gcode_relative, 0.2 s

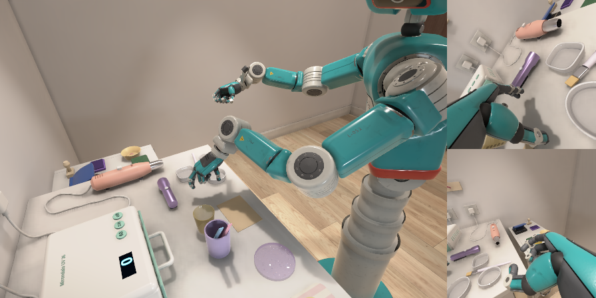R 499 -87 157, 4 86 -50, 100 -5 0, 13, tips 11 15 72, 11 47 73, 4 29 50, -7 26 44, -14 26 39. L 463 174 46, 4 -4 -100, -81 -58 -1, 59, tips 10 3 82, 16 -65 83, 4 -66 83, -7 -27 44, -14 -25 39. Camera 235 640 459, 30 -80 -52, -95 -31 -6

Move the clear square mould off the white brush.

T1 G91 G1 X0.0 Y0.0 Z0.0 A0.0 B0.0 C0.0 S12.7
T2 G91 G1 X3.6 Y-5.8 Z0.0 A0.0 B0.0 C0.0 S37.6
T2 M100 (thumb) 0.1 -2.0 0.3
T2 M100 (index) -0.2 0.9 0.8
T2 M100 (middle) 0.0 2.9 0.2
